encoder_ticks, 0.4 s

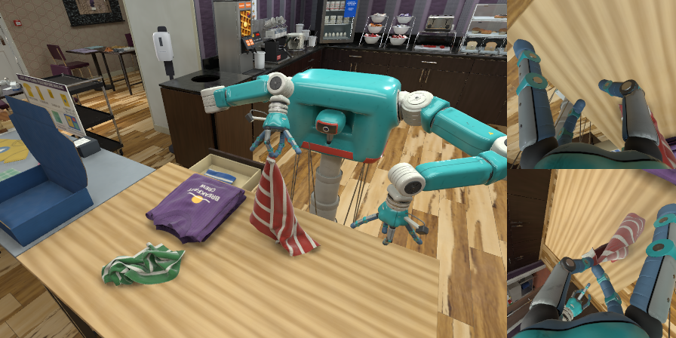R joints 83 42 -52 119 -112 97 103, 455 -80 1163, 52 16 -84, -83 31 -46, 1, tips 0 -5 122, 96 0 108, 0 9 122, -96 0 109. L joints 61 67 -65 111 -97 84 68, 422 293 959, 0 0 -100, 98 19 0, 33, tips 0 23 123, 91 0 113, 0 -23 123, -96 0 108. Torso joints 508. Base. Camera 1112 249 1590, -71 -44 -55, -51 86 -2
2991,2529,1458,3400,770,3154,3219,1,0,-5,122,96,0,108,0,9,122,-96,0,109,2745,2805,1310,3315,944,3003,2821,33,0,23,123,91,0,113,0,-23,123,-96,0,108,508,0,0,2048

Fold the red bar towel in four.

2931,2592,1461,3440,787,3134,3172,0,0,0,119,96,0,109,0,0,118,-96,0,109,2745,2805,1310,3315,944,3003,2821,32,0,23,123,95,0,110,0,-23,123,-96,0,108,508,0,0,2048
